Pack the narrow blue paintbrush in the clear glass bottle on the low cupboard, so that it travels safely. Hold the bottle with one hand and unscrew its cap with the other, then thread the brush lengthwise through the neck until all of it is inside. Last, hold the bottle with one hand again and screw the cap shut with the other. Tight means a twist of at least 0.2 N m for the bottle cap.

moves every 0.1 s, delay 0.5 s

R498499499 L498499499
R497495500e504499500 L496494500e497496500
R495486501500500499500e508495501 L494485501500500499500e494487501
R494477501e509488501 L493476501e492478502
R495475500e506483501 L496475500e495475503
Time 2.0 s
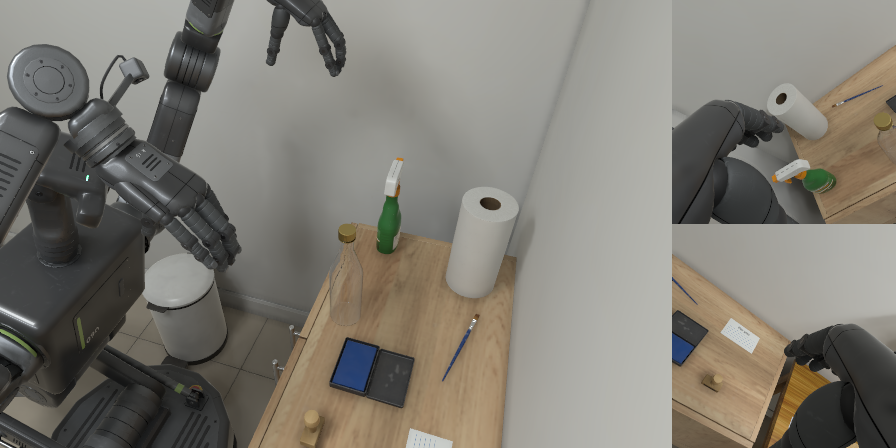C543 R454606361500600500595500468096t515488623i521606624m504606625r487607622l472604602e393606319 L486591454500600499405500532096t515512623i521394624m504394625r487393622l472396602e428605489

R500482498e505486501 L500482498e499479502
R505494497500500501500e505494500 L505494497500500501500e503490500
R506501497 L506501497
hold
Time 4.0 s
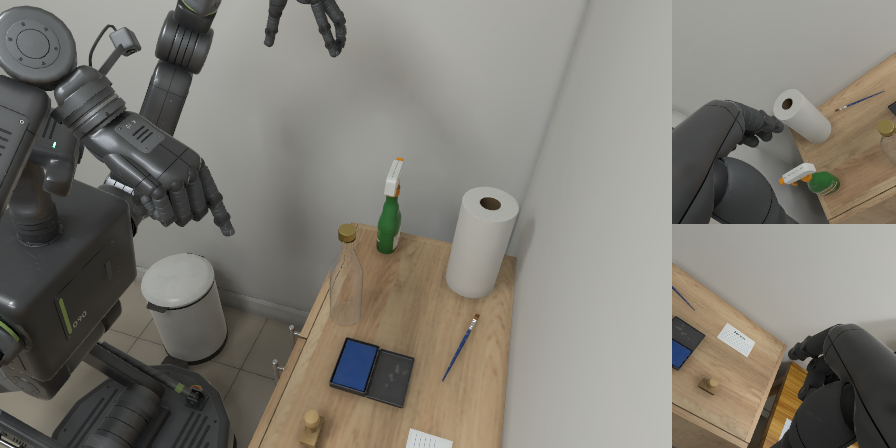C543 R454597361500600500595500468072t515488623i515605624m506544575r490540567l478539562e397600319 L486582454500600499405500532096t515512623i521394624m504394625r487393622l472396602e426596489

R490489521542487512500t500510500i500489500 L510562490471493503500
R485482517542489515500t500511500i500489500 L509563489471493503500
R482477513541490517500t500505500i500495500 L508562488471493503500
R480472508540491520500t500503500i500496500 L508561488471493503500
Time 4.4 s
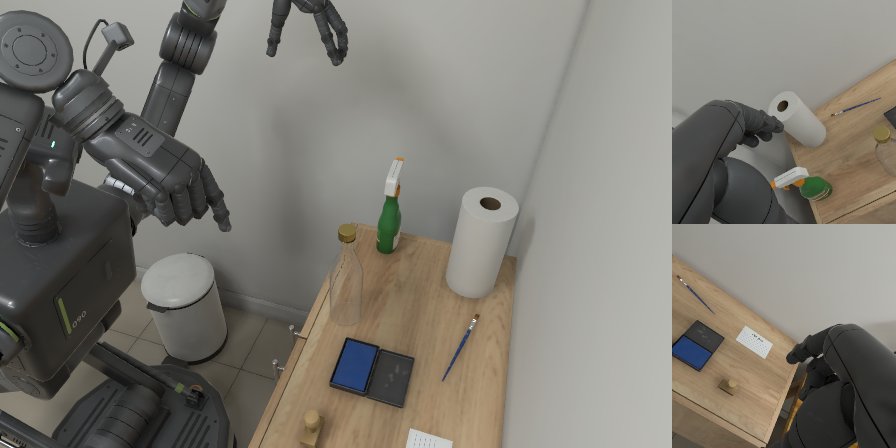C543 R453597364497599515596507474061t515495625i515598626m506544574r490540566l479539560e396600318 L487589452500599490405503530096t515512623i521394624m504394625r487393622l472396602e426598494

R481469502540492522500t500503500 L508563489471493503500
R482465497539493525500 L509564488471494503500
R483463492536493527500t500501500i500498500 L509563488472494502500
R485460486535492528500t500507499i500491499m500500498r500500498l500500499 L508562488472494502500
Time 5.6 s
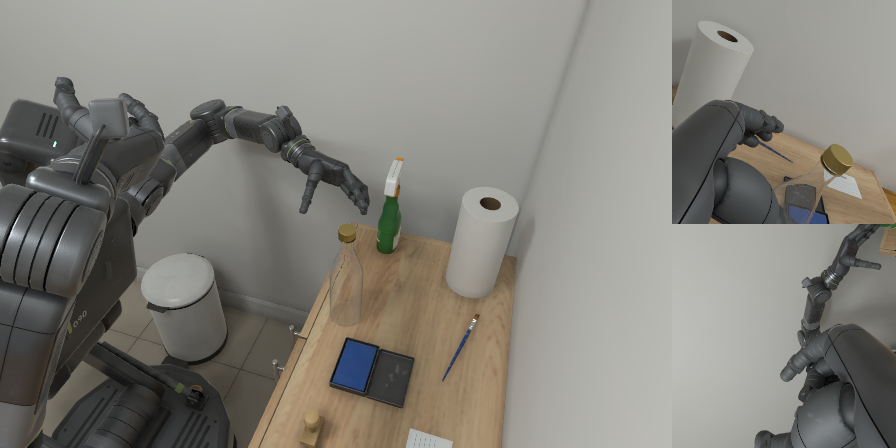C543 R437560369446468578556556561033t515513624i515579625m506544574r490540566l479539560e410629301 L499659436506533406400505495096t515512623i521394624m504394625r487393622l472396602e420666534

R500490489508497509500 L501516496493499501500e502522496
Le502513497
L499501498
hold
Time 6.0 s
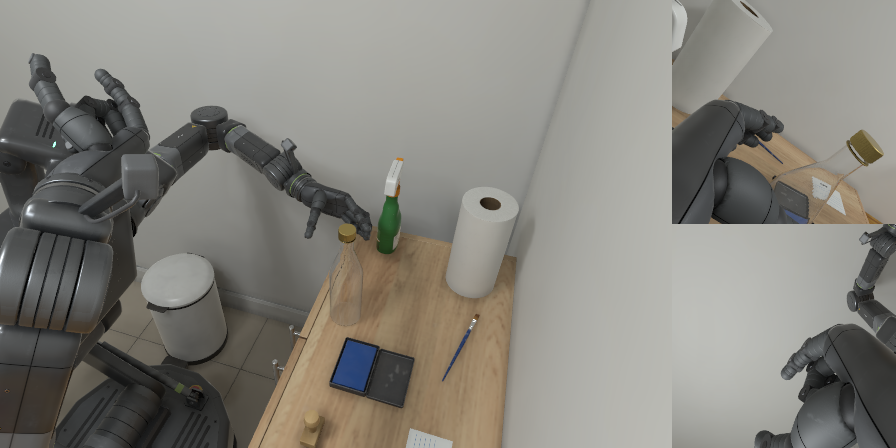C543 R437552362452443566540553575034t515513624i515580625m506544574r490540566l479539560e411634299 L501671434510515402401502490096t515512623i521394624m504394625r487393622l472396602e418671535

hold
hold
hold
hold
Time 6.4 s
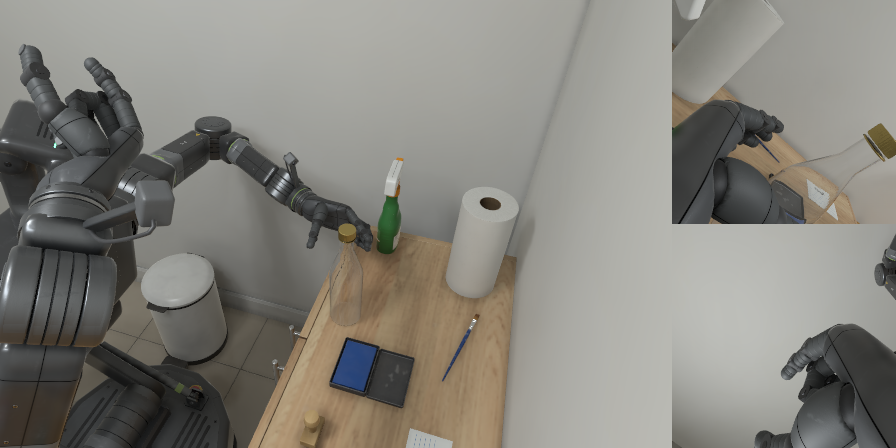C543 R438549359456433559532550581034t515513624i515580625m506544574r490540566l479539560e411636298 L502676432511507401401500489096t515512623i521394624m504394625r487393622l472396602e418678534

R497499499 L498497500
R496499499
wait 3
R502490486508496511500 L500502491t500497501i500503501m500504500r500504500l500503502
R505480473516492523500e498511493 L501506483t500496501i500505501m500505500r500505500e512520491
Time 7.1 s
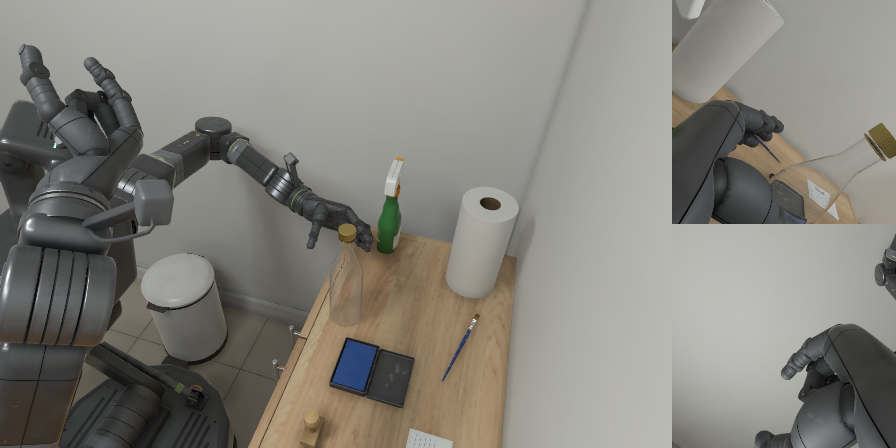C543 R438549359456433559532550580034t515513624i515580625m506544574r490540566l479539560e411636298 L502676432511507401401500489096t515512623i521394624m504394625r487393622l472396602e419678534

R510476461522488531500e497516490 L502509475t500495501m500505500r500505500l500503502e517529486
R513477457523486534500 L502510473t500494502i500504501r500506500l500505502e518532482
R518481456523485535500 L502511472t500499500i500501500m500501500r500503500l500503501e518534480
R520484457523484536500 L502510472t500495500i500506500m500505500r500504500l500503501e517533478
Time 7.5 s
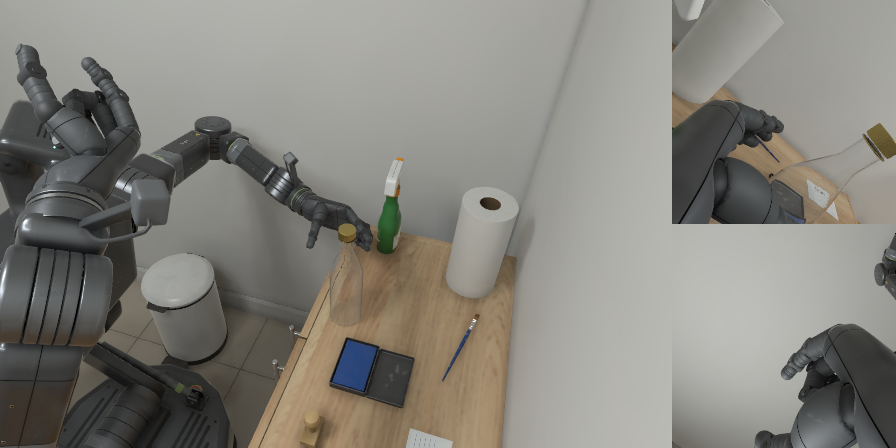C543 R437549359456433559532550580034t515513624i515580625m506544574r490540566l479539560e411636297 L501676432511507401401500489096t515512623i521394624m504394625r487393622l472396602e418678534

R522490459522483535500 L502510473t500490500i500510500m500511500r500508500l500505503e516531477
R523495460522481535500 L502510473t500496500i500504500m500505500r500505500l501511504e515530476
R525501461521480534500 L502508480t500497500i500503500m500505500r500505500l501513503e511522481
R526504464520479534500 L500503489t500498500i500503500m500505500r500505500l500505501e506511490
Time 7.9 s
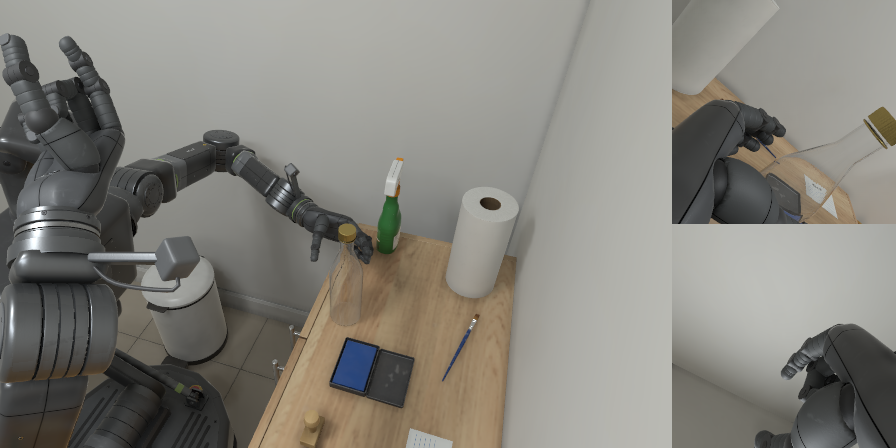C543 R442540346478409535505535594034t515513624i515580625m506544574r490540566l479539560e410641294 L502679424511507401401500489092t515506625i521400626m504399625r488400622l472401605e424687529

R526509467519479534500 Lr500505500l499500500e501503497
R525513471519478534500 Lt500497500i500503500m500505500r500505500
R525518475519476533500 Li500503500m500505500r500505500
R525521478519476533500 Lt500497500i500503500m500505500r500505500
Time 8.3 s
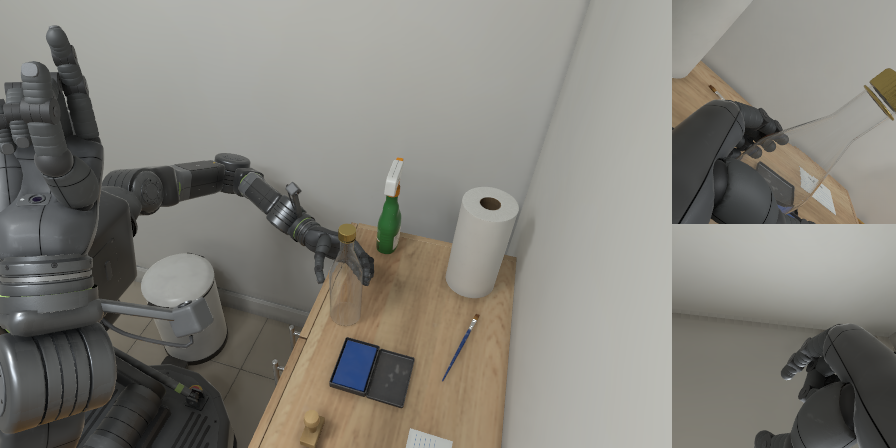C543 R452536328519402506474501597034t515513624i515580625m506544574r490540566l479539560e408647290 L504684414511507401401500489075t515498625i521408626m504408625r488407622l472408608e430699521

R523524482518475532500 L500499500i500503500m500505500r500505500
R519525486518475532500 Lt500497500i500504500m500505500r500505500
R516528491518474532500 Lm500505500r500499500
R514530494518473532500 Lt500497500i500504500m500505500r500498500
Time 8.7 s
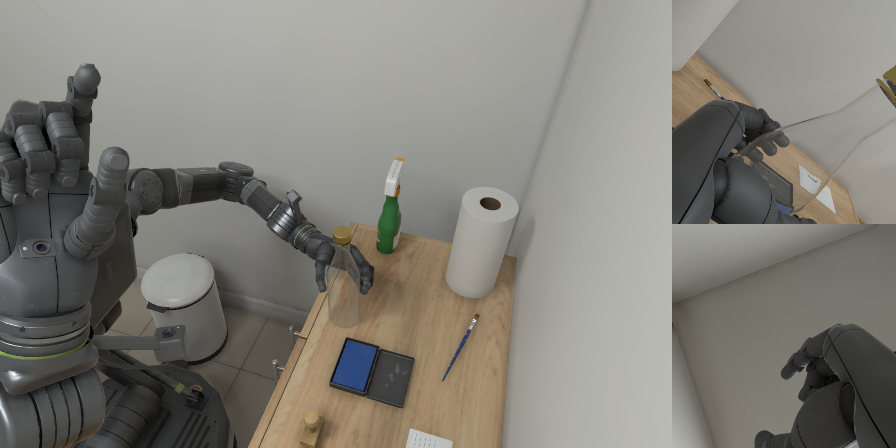C543 R464540315561421493457460581034t515513624i515580625m506544574r490540566l479539560e402649285 L504685411511508401401500489069t515496625i521412626m504413625r488413622l472411609e431702518

R510532498517472531500 Lt500497500i500504500m500505500
R507532500517472530500 Lt500497500i500504500m499500500
R503533504517471530500 Lt500496500i500505500m500499500
R500533506517471530500 Lt500501500i500505500
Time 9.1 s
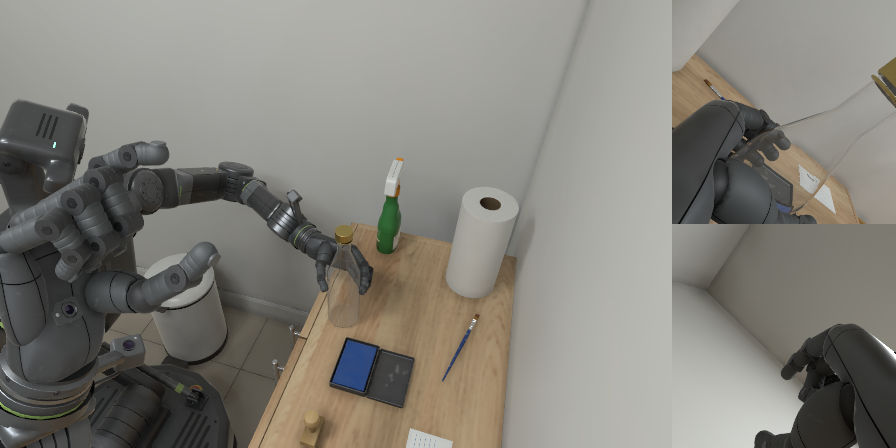C543 R475550308589455503460425552034t515513624i515580625m506544574r490540566l479539560e392647280 L504685411511508401401500489061t515493625i521416626m504419625r488419622l472412609e431702518

R495533509516470531500 Lt500490499i500506499m500504499r500501500l500502501
R491532512515469531500 Lt501474496i500512498m500508498r500503500l500503501
R486531514514468530500 Lt503461490i500518496m500511497r500505500
R483530514514468529500 Lt502465491i499518496m500511497r500505499
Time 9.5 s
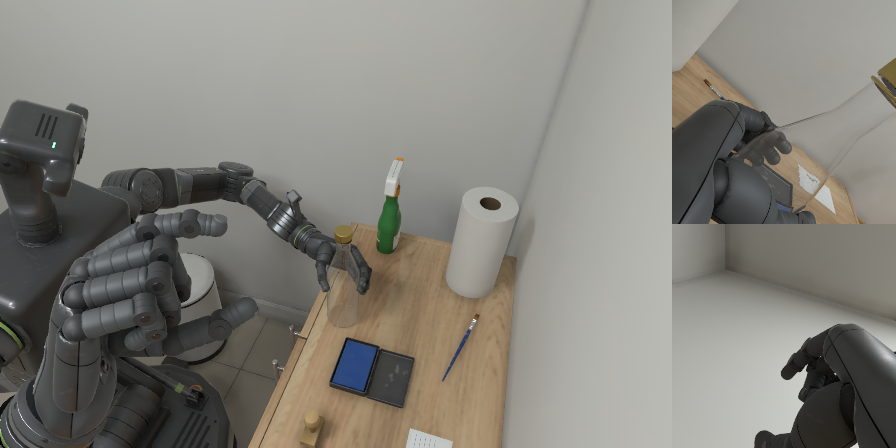C543 R480564307594489531482404521034t515513624i515580625m506544574r490540566l479539560e378638277 L504685411511507401401500489054t515490625i521421626m504423626r488417622l472412609e431702518

R478527514513467528500 Lt502465490i499521495m500515496r500505499l501502500
R474526514513467527500 Lt502466491r500505499l501503501
R475536510513473524500
R480550503513483520500
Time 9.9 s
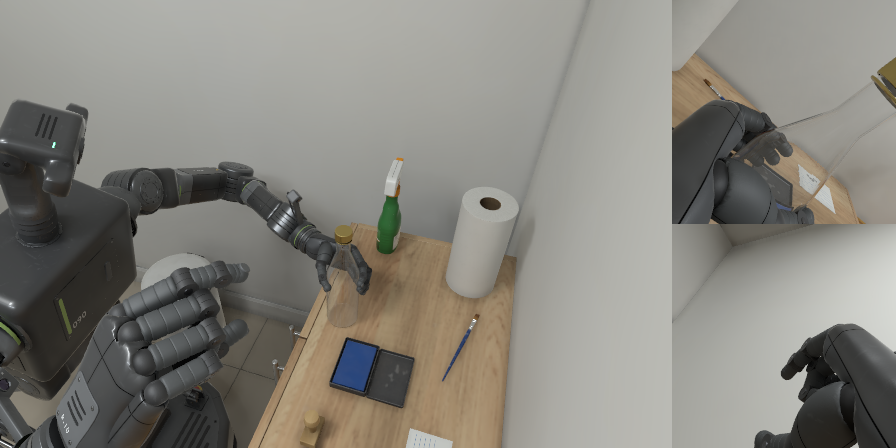C543 R478577311575512565518402499034t515513624i515580625m506544574r490540566l479539560e371630278 L504685411511508401401500489047t516486624i521424625m504424625r488418622l472413609e431702518

R486564500512495515500 Ll500501500
R490570500509505511500
R493554502505507506500
R496527502
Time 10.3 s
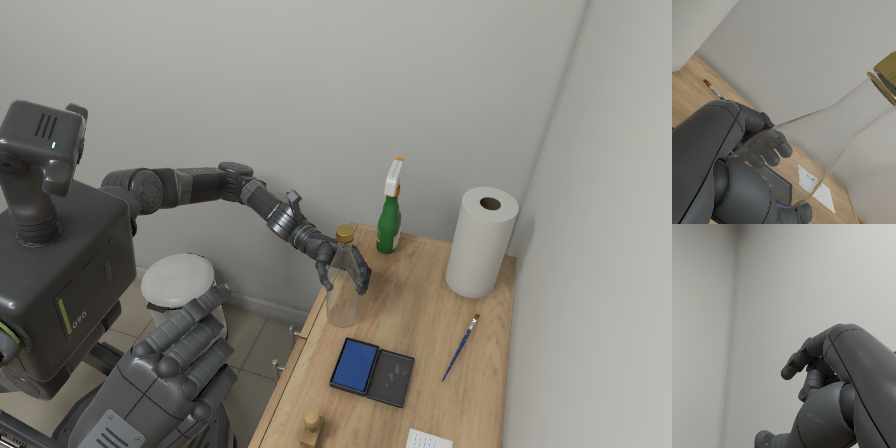C543 R467590319528518594557418498034t515513624i515580625m506544574r490540566l479539560e369629278 L504684411511508401401500489043t516483624i520425624m503425625r487421621l472413610e431702518

R499504502500501500500 Lt500466491l501502500
hold
hold
hold
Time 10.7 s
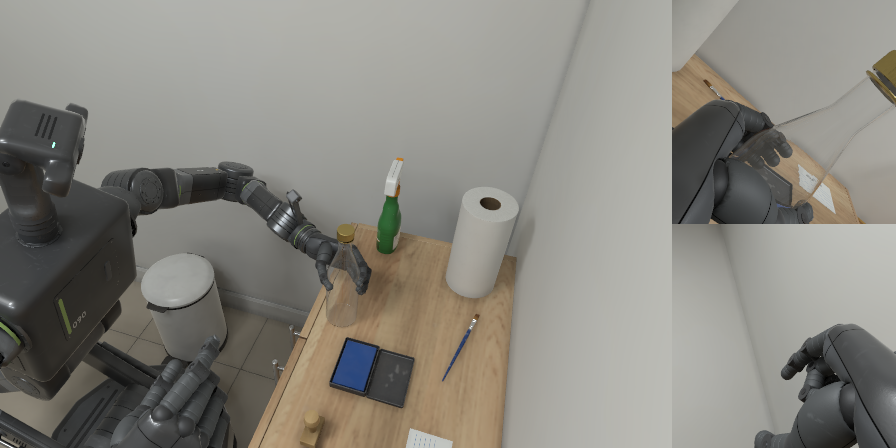C543 R462615319521507597572431489034t515513624i515580625m506544574r490540566l479539560e359643272 L504685411511508401401500489043t517483624i520425624m503425625r487421621l472414610e431702518

hold
R500498501
hold
hold
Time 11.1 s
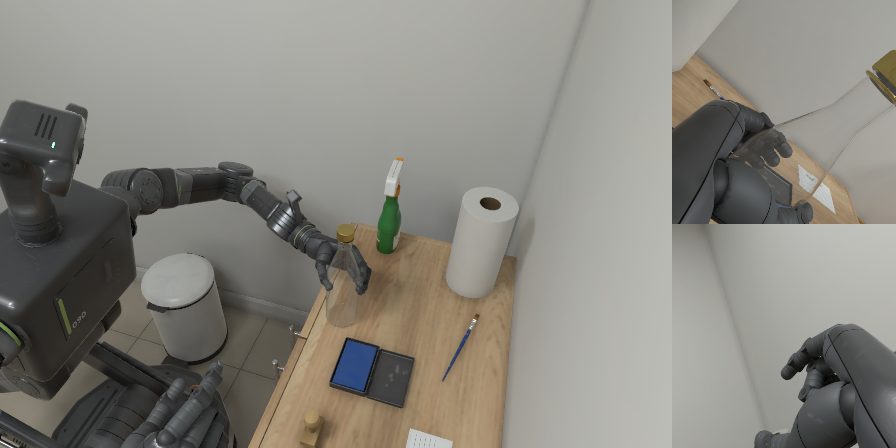C543 R462618319523506597572432487034t515513624i515580625m506544574r490540566l479539560e359644272 L504684411511508401401500489043t517483624i520425624m503425625r487421621l472415609e431702518

R499499501 Lt499466491i500520496m501513496r501505500l499502500
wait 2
L496491502
L494483502t499466491m501514496l500503500
L492474499500500498500
L491473493500501496500t502469492i500520496r500505499l501504501e510494497
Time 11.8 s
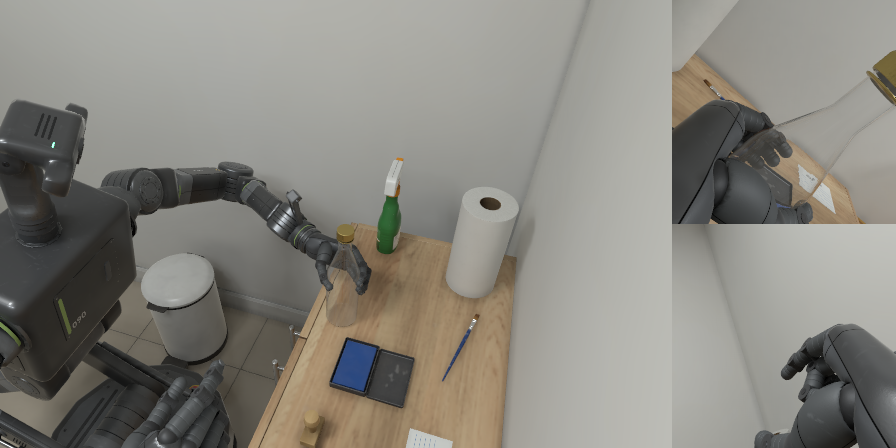C543 R462618319523507597572432488034t515513624i515580625m506544574r490540566l479539560e359644272 L504685411511508401401500489043t516483624i520425624m503425625r487421621l472415609e431702518

L491472476501502492500l501505501e519506482
L492473459501503487500e529517466
L493473447502504484500e535523453
L494476446502505484500e534519450
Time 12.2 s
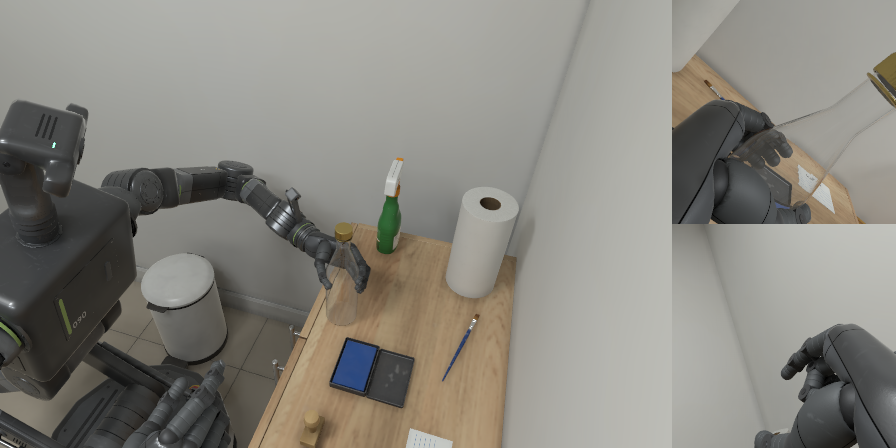C543 R462618319523507597572432488034t515513624i515580625m506544574r490540566l479539560e359644272 L503682411511508401401499489040t514481623i521426624m504427625r488422622l472415609e431701519

L494475446502505483500e532514449
R499499503501501500500 L494476446502504483500e529508449
R501503512505505499500 L493477447502504483500e527503450
R504508521510510499500 L493476446502504484500e526498450
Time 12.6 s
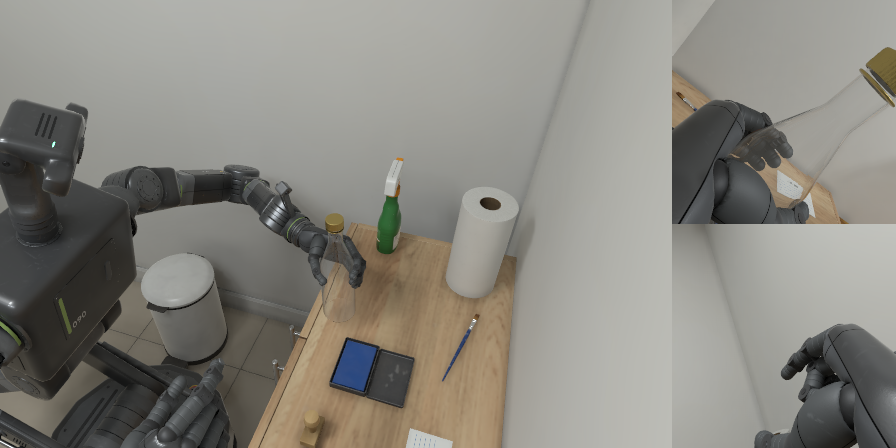C543 R462618320523507597572432488034t515513624i515580625m506544574r490540566l479539560e359644272 L500672403510507401401509491040t514481623i521426624m504427625r488423621l472416609e438703512

R505513527513513500500 L494477447502504484500
R506513528513514500500 L495477448502504484500
R505512528512514500500 L495478452502504485500
R505511526511513500500e512521498 L495480456501504486500t503468492l501503500
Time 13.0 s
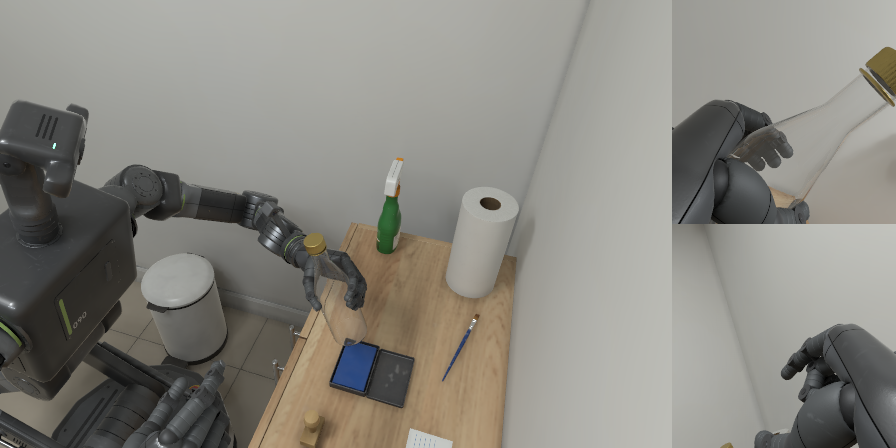C543 R463618320524506597572432486034t515513624i515580625m506544574r490540566l479539560e359645272 L498663379505508400406533498040t514481623i521426624m504427625r488423621l472416609e452709488

R504511526511512500500 L496482461501503487500
R506512528512513500500 L496483463501503488500
R506510523510512500500 L497486472501502491500r500504499l501504501
R504506513 L498491485501501495500
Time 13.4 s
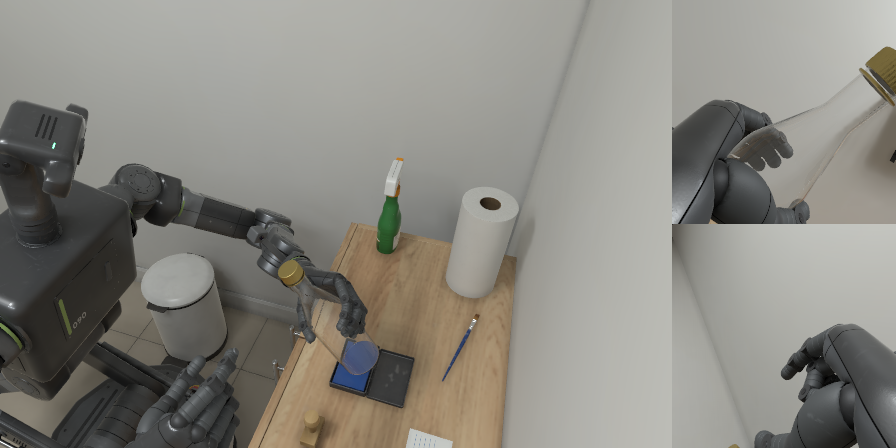C543 R465622328537492592568435467034t515513624i515580625m506544574r490540566l479539560e358651271 L495656361502510400413550504040t515482623i521426624m504427625r488423621l472416609e459708474

R501501504502503500500
Lt501468492l501502500
hold
hold
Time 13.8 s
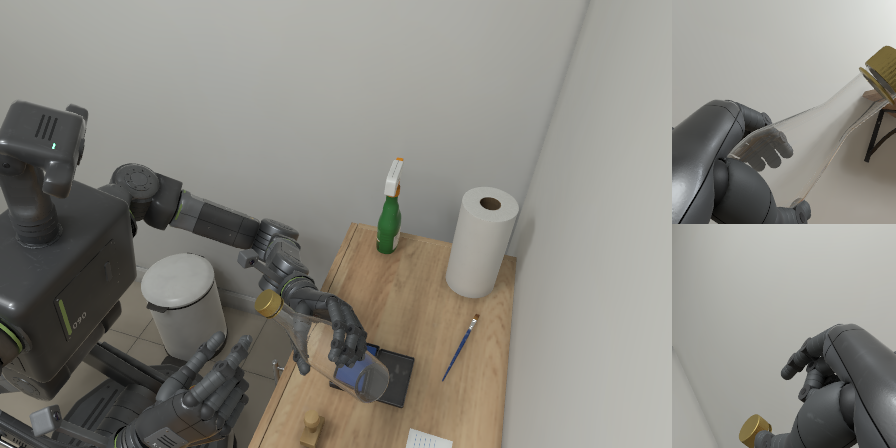C543 R468626339553476581560443444034t515513624i515580625m506544574r490540566l479539560e367657271 L493648342498511401425566509040t516482623i521426624m504427625r488423621l472417609e464701456

hold
L500498503
R500499502 L500498504
hold
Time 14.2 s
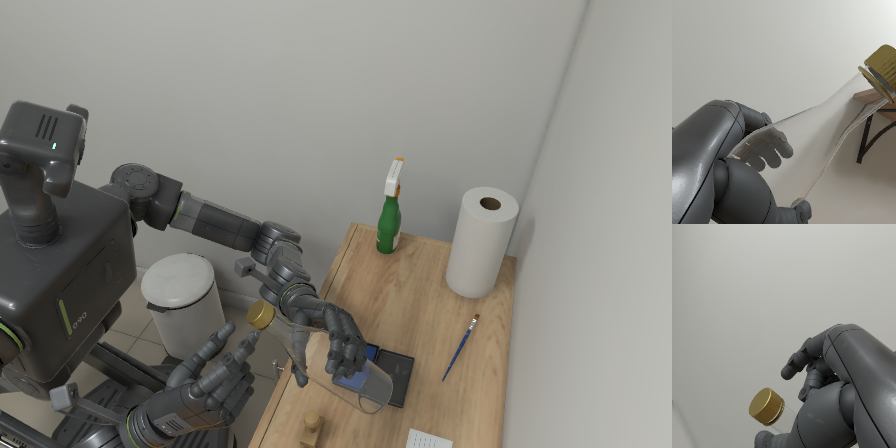C543 R469627340557474578557445440034t515513624i515580625m506544574r490540566l479539560e369657271 L493647340498512401427567510040t516482623i521426624m504428625r488424621l472417609e465701455

hold
hold
R504495508499500501500
R510492515498500502500
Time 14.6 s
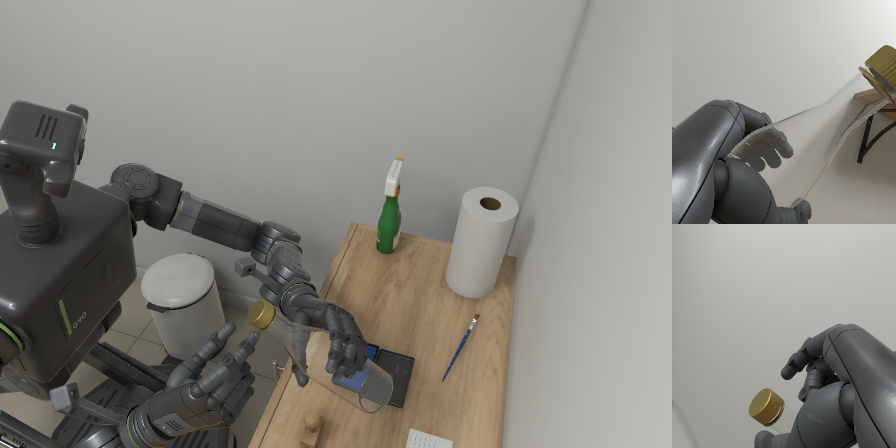C543 R469628340557474578557445440034t515513624i515580625m506544574r490540566l479539560e369657271 L493647340498512401427567510040t516482623i521426624m504428625r488424621l472417609e465701455

R514489520497501503500
R514490519498501503500t500504500i500497500
R510493514t500506500i500495500
R504496508
R501498504t500504500i500495500
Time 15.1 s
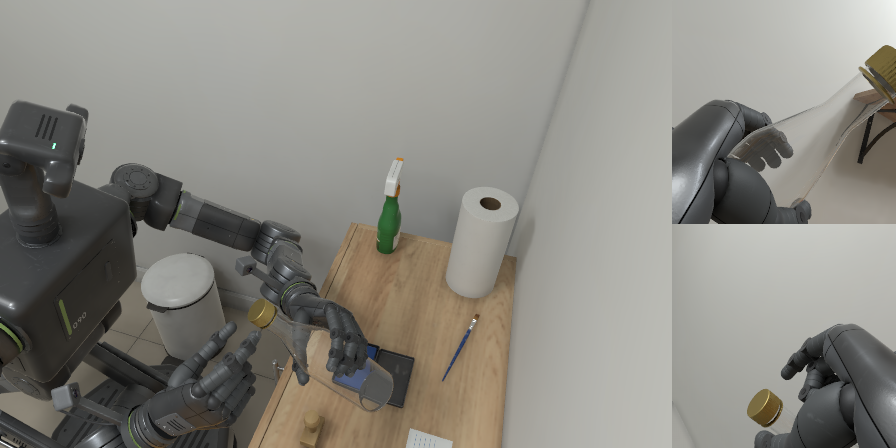C543 R470627341557475578558445440034t515513624i515580625m506544574r490540566l479539560e371655272 L493647341498512401427567510040t516482623i521426624m504428625r488424621l472417609e465701456

R500498503t500504500i500495500 Lt500469492r500505499l501503500
R501498504i500496500
R501498504t500504500i500496500
R501498504t500504500i500496500
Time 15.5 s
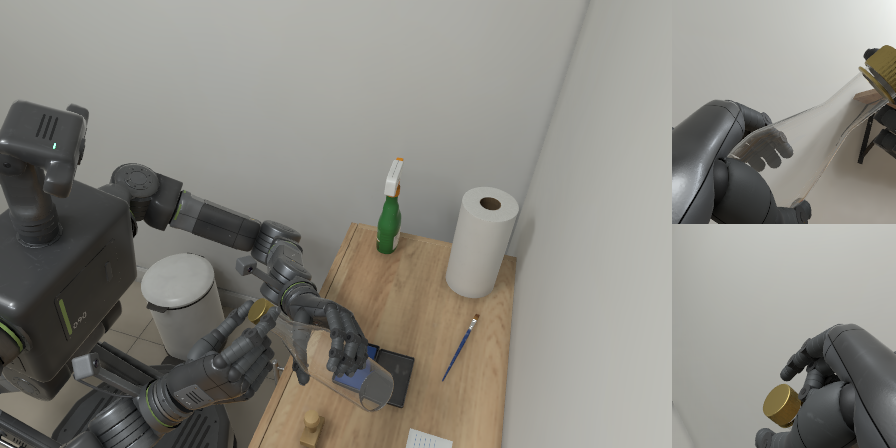C543 R475624347558478578559445441029t515516624i515577625m506544574r490540566l479539560e377652273 L494647341498512401427567509040t516482623i521426624m504428625r488424621l472417609e465701456

R501498504t500504500i500496500
R501498504t500504500i500496500
R501498504t500504500i500496500
Rt500504500i500496500
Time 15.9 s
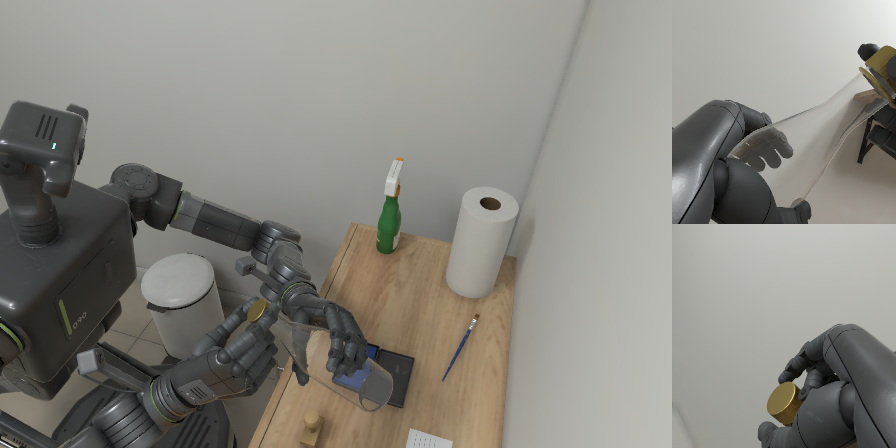C543 R476624348558478578559445441021t515521624i515571625m506544574r490540566l479539560e379652274 L493647341498512401427567509040t516482623i521426624m504428625r488424621l472417609e465701456

R500498503498499500500t500499500i500495500
R499498502494493500500i500495500
R499497502489487500500t500508498i501494498l500500499
R498498501488486501500t502524493i503482493m500500498r500500497l500500498
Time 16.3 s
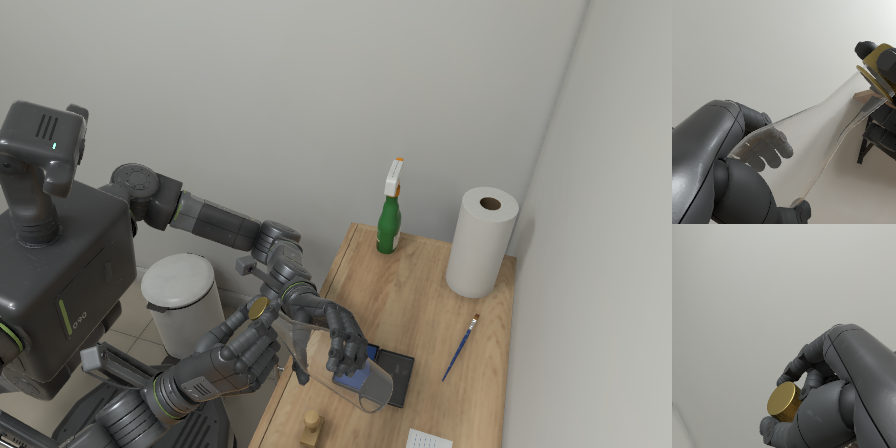C543 R477624349558478578559445441015t516526624i515567625m506544574r490540566l479539560e380652274 L493647341498512401427567509040t516481623i521426624m504428625r488424621l472417609e465701456

R499499501489488501500t504536486i506471486m500500497l501500497 L499499501501500499500
R498499502491489500500t504537483i506468483m500500497r500500497
R499498502492490500500i506470485m500500497r500500497l501501497e505519500
R499498502492492500500m500500497r500500497e505509501
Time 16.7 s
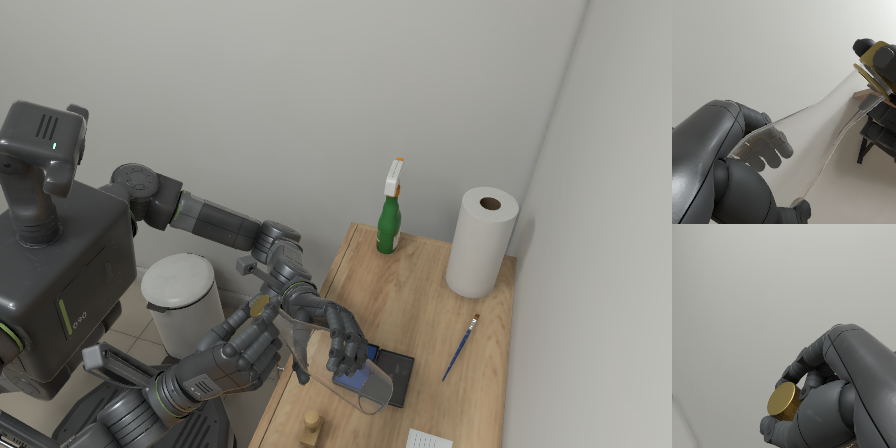C543 R477624350556481580561444444013t515525625i515563626m506543574r490540566l479539560e379652274 L493647341498512401427567510040t516481623i521426624m504428625r488424621l472417609e465701456

R499498501493493501500t502534484m500500498r500500497l500500498
R499499501493493501500t502533485m500500498r500500497l500500498
R498498501493492500500
R498498502491490500500m500499499r500501498l500501498
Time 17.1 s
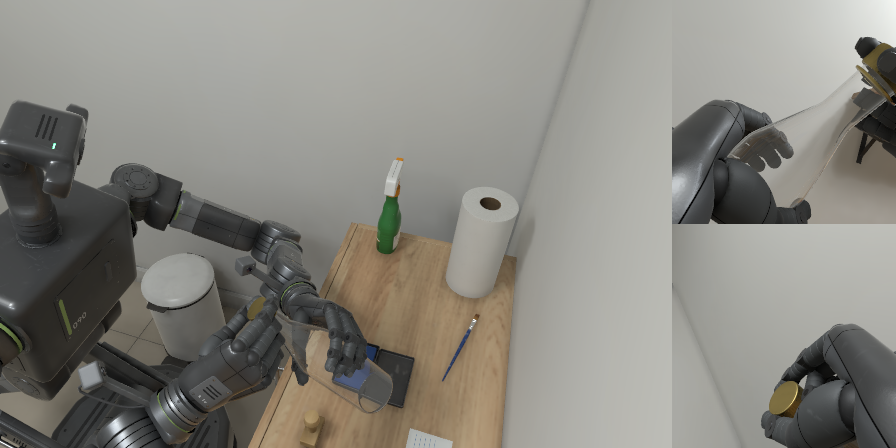C543 R476624350541493591569438464006t517530624i516559624m506544569r490540563l479539557e378656273 L493647341498512401427568510040t516482623i521426624m504428625r488424621l472417609e465701456

R498498502488486501500
R499498502485483501500
R498498502484482501500i505476487m500499501r499501499l500501498
R498499502484482501500
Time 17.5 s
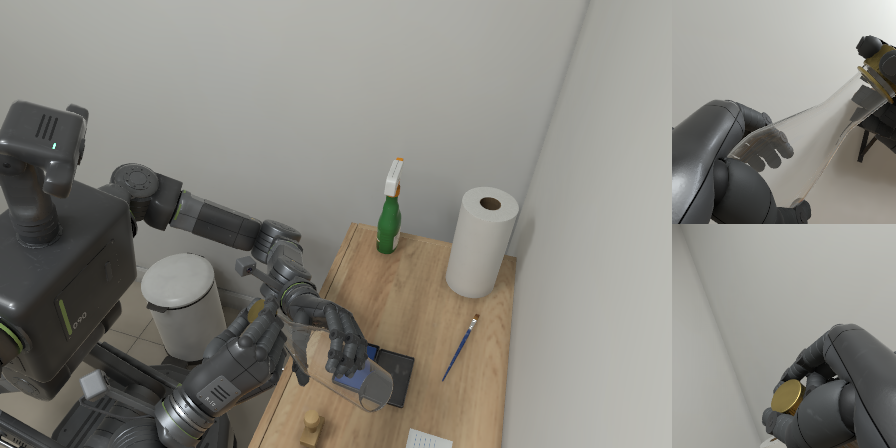C543 R476625350532502595573436477004t517532623i516557623m506546564r490540560l479540554e378655273 L493647341498513401427568510040t516482623i521426624m504428625r488424621l473417609e465700456

R498498501483482502500
R498498501483482501500r500501499
R498498502483481501500 Lt499469493i499518497m500512496l500503501
R498498502484481501500
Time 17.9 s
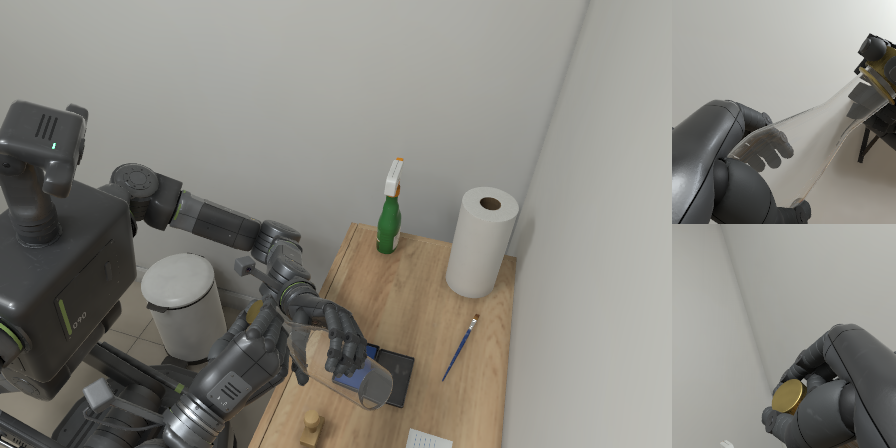C543 R476625350516516597575434498003t518533623i517555623m506546561r490541558l479541552e379641276 L493647341499513401427568510040t516482623i521426624m504428625r488424621l473417609e465701456

R499498502484481501500
R499498502484482501500
R498498502484482501500 Li499519496r501504499l501501500
R498498501484482501500
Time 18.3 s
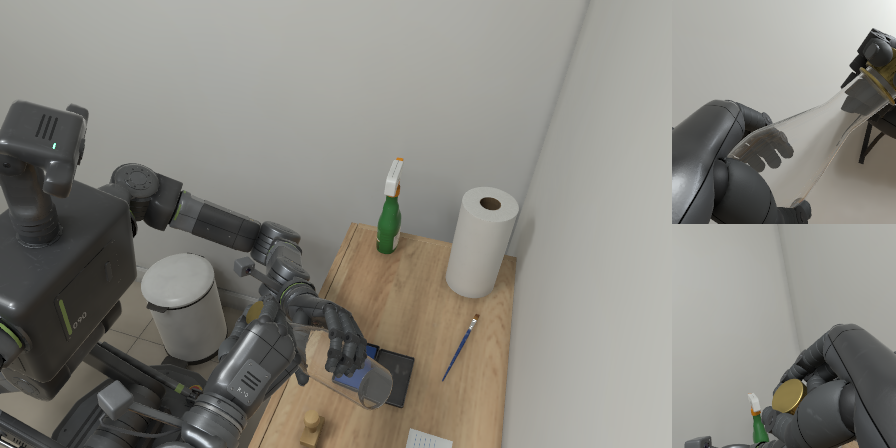C543 R475626350494536593573438529003t518533623i517555622m506546560r490542557l478541551e386630283 L493647341499512401427568509040t516482623i521426624m504428625r488424621l473417609e464701456

R498498501484482502500t500531486i504478489r500501499
R498498501487486501500t500516495i502489496m500500501
R499496500493492501500t501500500i499500500r500499500
R499495498t501499500i499501500r500499500
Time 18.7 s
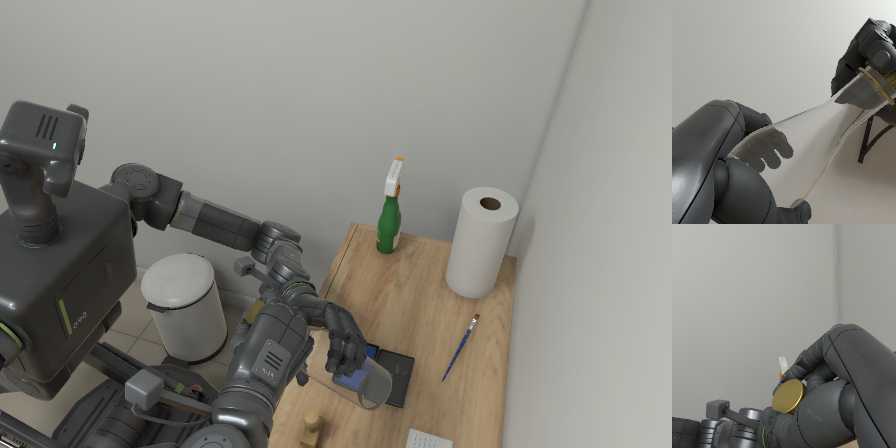C543 R474626350472554580563448557003t518533623i517555622m506546561r490542556l478542551e398625292 L493647341499512401427568510040t516482623i521426625m504428625r487425621l472418609e465701456

R500495497t501499499i500501499
R500495497t501499499i500501499
R501495498t500497500i500502500m500499501r500500501l500500501 Lt498469493l499502500
R501495498t499490501i499512502m500498504r500500503l500499503
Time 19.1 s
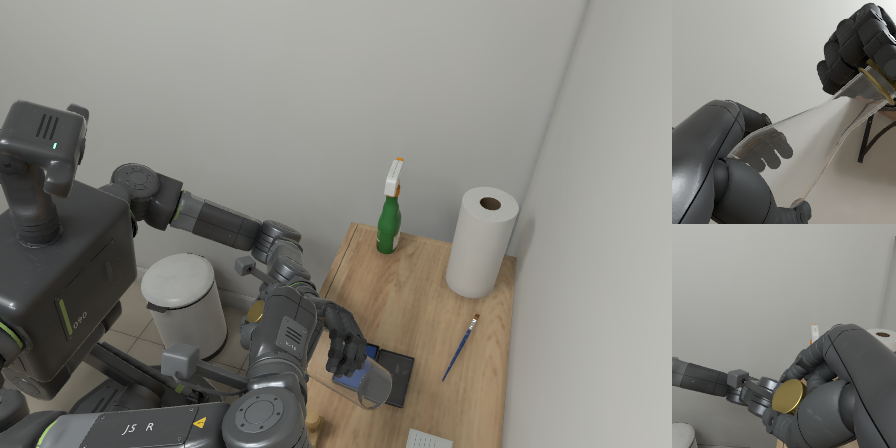C543 R474627349456567559549462579004t517532623i517555623m506547561r490543556l478542551e411624306 L493647341498513401427568510040t516482623i520426625m504428625r488425621l473417609e465701456

R501495498t498483501i499521502m500498507r500499503l501497504
R500496498502505498500t498485500i499523500m500499508r500499506l501498505
R499497498505512495500t499493500i500511500m500499507l500499503
R496497496508519492500t500499500i500501500m500500505l500500502
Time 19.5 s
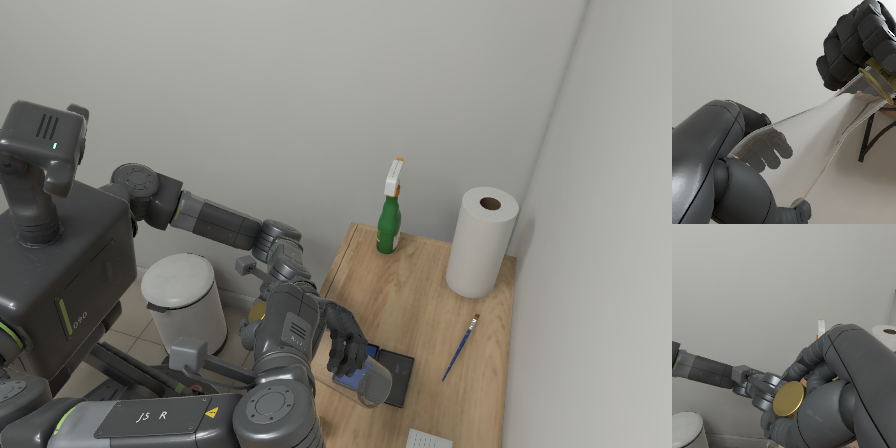C543 R474626348454568557547464581009t517529623i516559623m506546561r490542556l478542551e414624309 L493647341498513401427567510040t516482623i520426625m503428625r488425621l473417609e465700456

R495497495509522491500t500501500i500496500m500500503r500500502l500500502e449491458
R494498495510528490500r500500502
R494498495511533490500i500499500r500500502l501500502 Lt501469492l500503500
R491498495512538490500r500500502
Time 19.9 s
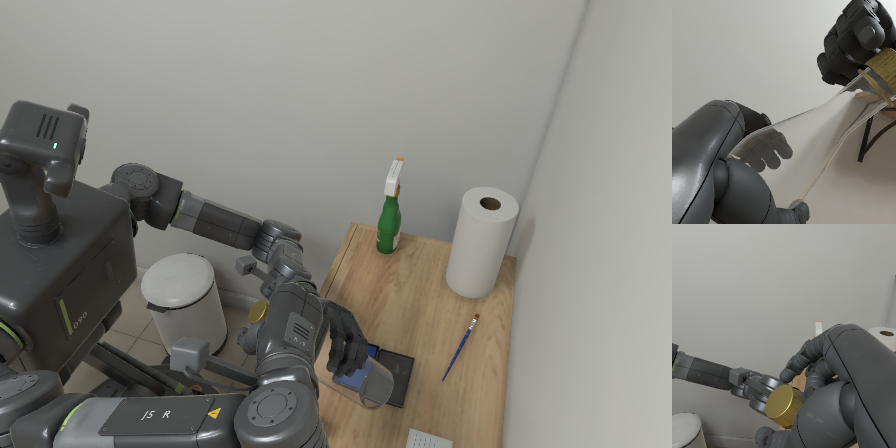C543 R475624347455568558548463580033t515514624i515580625m506544569r490541560l479539555e415625310 L493648341498513401427567510040t514482623i520426625m503428625r488425621l472417609e465700456

R489498496512541492500
R488499499511542494500l500500501 Lt502469493m501512495l499504501
R489500501511541496500
R490499503511540499500
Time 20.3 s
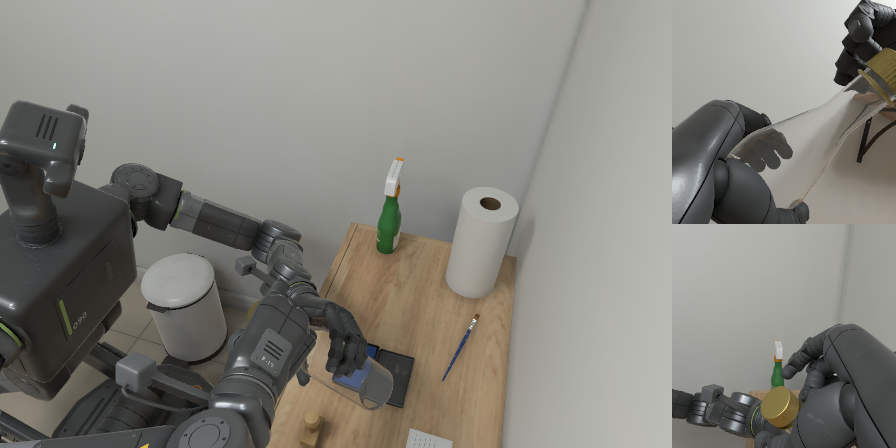C543 R475623345486563577565447555034t515513624i515580625m506544574r490541564l478539558e389621289 L493647341498512401427568510040t514482623i520426625m503428625r488425621l472417609e465701456

R492499504511539501500e477496500
R492499505510538503500e493492504 Ll500502500
R493501506510538505500e509485509
R494500507512538507500e524476516
